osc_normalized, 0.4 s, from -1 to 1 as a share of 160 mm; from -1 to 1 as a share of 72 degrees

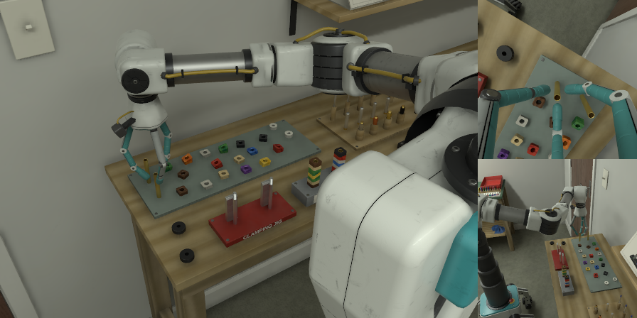R 648 -55 67, 0 0 -100, 99 -15 0, 25, tips 0 -19 199, 17 10 200, -17 10 200. Camera -102 308 748, 61 -49 -62, -63 -78 -1

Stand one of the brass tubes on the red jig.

[0.000, 0.000, 0.000, 0.000, 0.000, 0.000, 0.84, 0.000, 0.024, -0.001, -0.033, -0.019, -0.001, 0.033, -0.020, -0.001]
